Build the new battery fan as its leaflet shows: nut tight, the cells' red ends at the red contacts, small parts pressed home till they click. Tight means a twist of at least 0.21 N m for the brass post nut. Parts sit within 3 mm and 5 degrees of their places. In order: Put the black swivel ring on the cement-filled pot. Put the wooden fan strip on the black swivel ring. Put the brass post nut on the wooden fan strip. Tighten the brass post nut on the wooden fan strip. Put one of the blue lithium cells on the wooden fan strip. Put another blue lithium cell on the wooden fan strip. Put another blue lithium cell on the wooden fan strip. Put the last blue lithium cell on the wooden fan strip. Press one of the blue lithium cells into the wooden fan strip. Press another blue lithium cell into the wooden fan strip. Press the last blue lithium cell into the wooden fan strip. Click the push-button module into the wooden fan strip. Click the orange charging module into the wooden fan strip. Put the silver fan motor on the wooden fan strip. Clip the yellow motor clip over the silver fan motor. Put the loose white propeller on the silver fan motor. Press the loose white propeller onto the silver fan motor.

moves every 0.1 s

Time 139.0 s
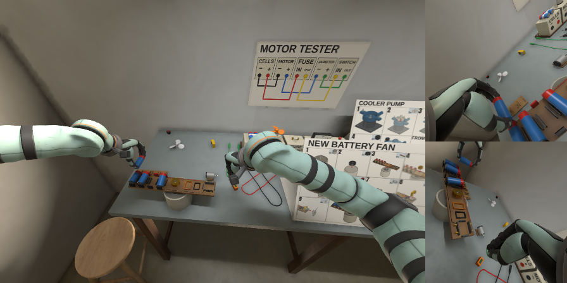C540 R516602331500600500458500591000t511533603i518540605m503540605e593584288 L436602345506600500489501401044t513488605i518433605m503432605e380531274

L533504473500502506500
L522502483500501503500
L510500491
L503499496499501501500
hold
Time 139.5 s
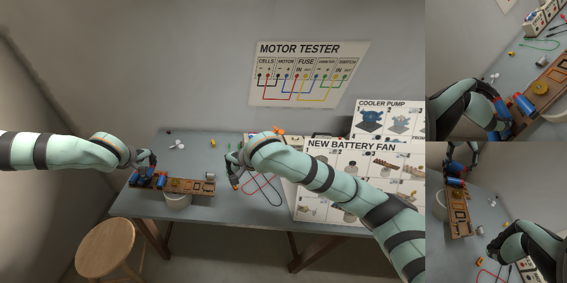C540 R516602330500600500458500591000t511533603i518540605m503540605e593583288 L446603337500600500487500401044t513488605i518433605m503432605e383531279

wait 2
R501499499
hold
R502499499t501503500
hold
Ri500501500
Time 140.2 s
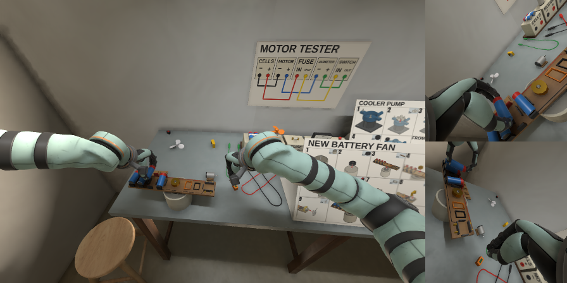C540 R516602331500600500458500591000t511533603i518540605m503540605e593584287 L446603337499600500487500401044t513488605i518433605m503432605e383531279

hold
hold
L501507498501500500500
L501515498501500499500
L501513498
L500508499
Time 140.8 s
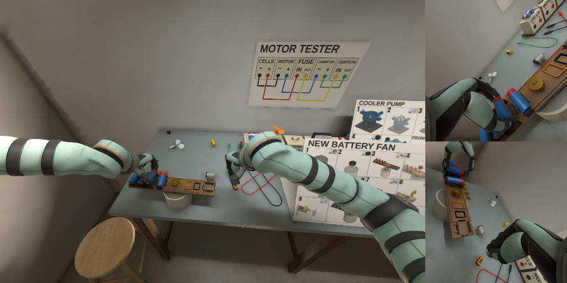C540 R516602331500600500458500591000t511533604i518540605m503540605e593584287 L446609336500600500487500401044t513488605i518433605m503432605e383533280

L500504499
Rt501502499 L501500498501501500500
hold
hold
Lt500479496
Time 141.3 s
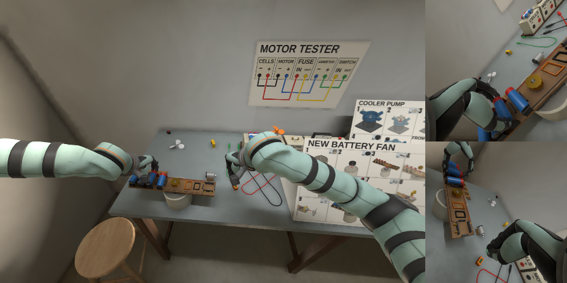C540 R516602331500600500458500591000t511533603i518540605m503540605e593584287 L446610336501600501486501401044t513488605i518433605m503432605e383534280

hold
hold
L500498500500499501500
L500499500499499501500
L501502500
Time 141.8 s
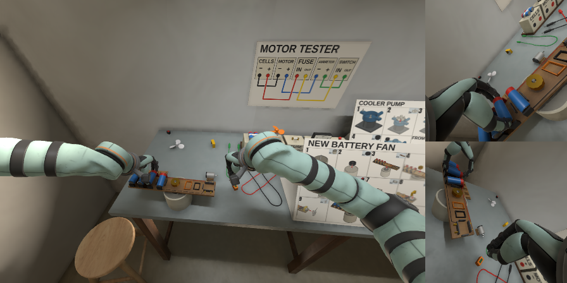C540 R516602331500600500458500591000t511533603i518540605m503540605e593584287 L446610337500600500487500401044t512488605i518433605m503432605e384534281

L501504499
L501504499
Ri501502500 L501504499
hold
hold
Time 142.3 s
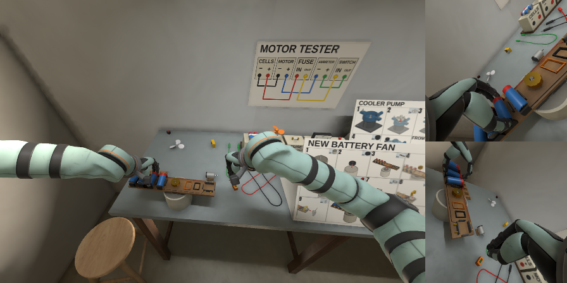C540 R516602331500600500458500591000t511533603i519540605m503540605e593584288 L446613337500600500487500401044t512489605i518433605m503432605e384535282

hold
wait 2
R492498499 L500498499t501489499i500507500m500504500
R482498498500499500500 Lt500501500i500501500m500501500
R468498497500497500500 L500498499i500499500m500499500
R459498497500497500500 Lt500501500i500498500m500498500
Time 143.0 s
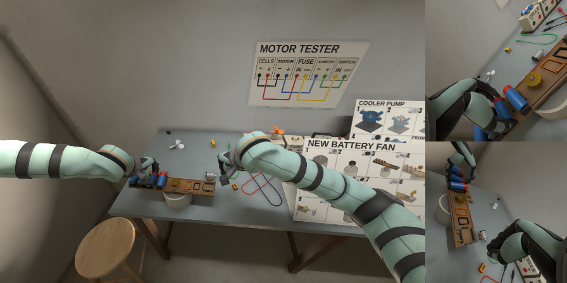C540 R508602330500600500456500590000t511533603i519540605m503540605e586583291 L446613337500600500487500401047t512491605i518432606m503432605e384535282

R465498497500498500500 Lt500501500i500497500m500497500
R477498497 L501497499t500502500i500497500m500497500
R490498498 L502495499t500506500i500495500m500496500
L502492498t500504500
R501498499i500501500 L502486499t501503500
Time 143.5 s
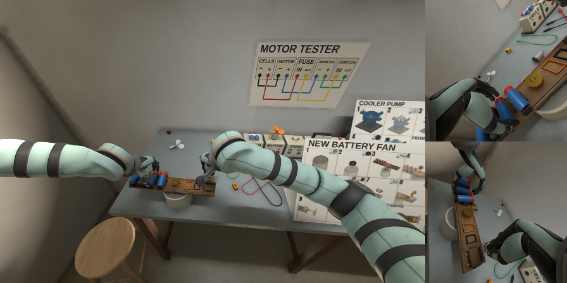C540 R497602330500600500454500589000t511533603i519540605m503540605e577582294 L446611337500600500487500401056t512495605i518427606m503427605e384535281

L504482500t501500500
L510485499e506490504
R501499499500499500500 L517490498
L519495496
L516498495
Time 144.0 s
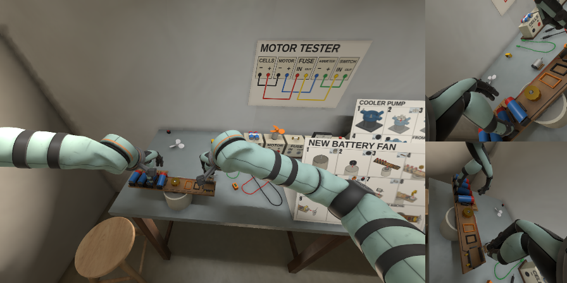C540 R497601330500600500454500589000t511533603i518539605m503540605e577582294 L452605336500600500487500401057t513496605i518426606m503426605e387531284

L509499496
R500498498 L503499497
hold
hold
hold
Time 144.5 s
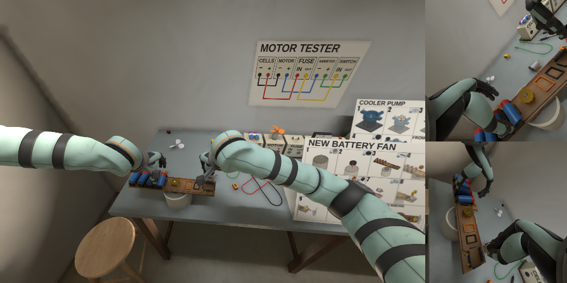C540 R497601330500600500454500589000t511533603i518539605m503540605e577582295 L454605335500600500487500401057t513496605i518426606m503426605e388531285

hold
hold
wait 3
R501503498 L502499499t500495500i500505500m500506500
R501509498501501500500 L502501499t500490500i500510500m500511500
R502516498 L501503499500500499500t500489500i500511500m500512500
